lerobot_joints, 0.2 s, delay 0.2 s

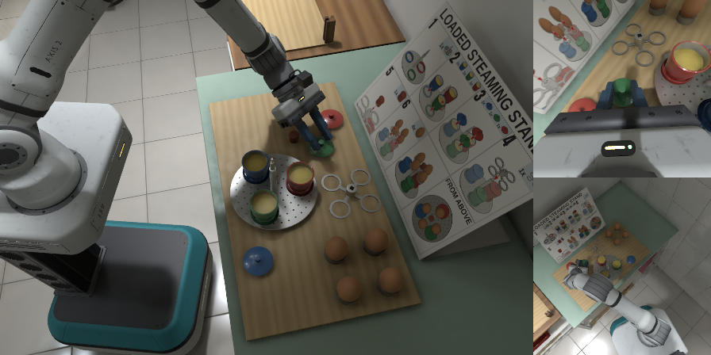R joints -32 45 107 98 -46 142, 626 165 41, 58 -48 -66, -64 -77 0, 30. Torso joints 489. Camera 581 -386 770, -8 52 -85, 100 9 -4
{"j1.pos": -31.9, "j2.pos": 44.5, "j3.pos": 107.4, "j4.pos": 98.1, "j5.pos": -46.0, "j6.pos": 141.7, "grip.pos": 27, "t1.pos": 488.5}

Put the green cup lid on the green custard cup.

{"j1.pos": -31.9, "j2.pos": 44.5, "j3.pos": 107.4, "j4.pos": 98.3, "j5.pos": -46.1, "j6.pos": 141.6, "grip.pos": 6, "t1.pos": 488.5}
